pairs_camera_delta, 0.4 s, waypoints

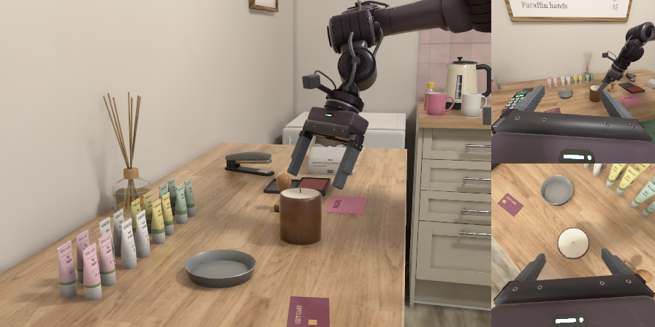R 126 20 1010, -38 92 -7, -58 -18 80, 110. L 316 -61 706, -89 0 45, 45 -9 89, 110. Camera 361, -2 -97 -22

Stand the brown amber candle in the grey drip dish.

R: position x=-31 y=+77 z=-5 rotation rx=-0.7 ry=+0.5 rz=+0.0 grip=-6 | L: position x=+0 y=+0 z=+0 rotation rx=+0.0 ry=+0.0 rz=+0.1
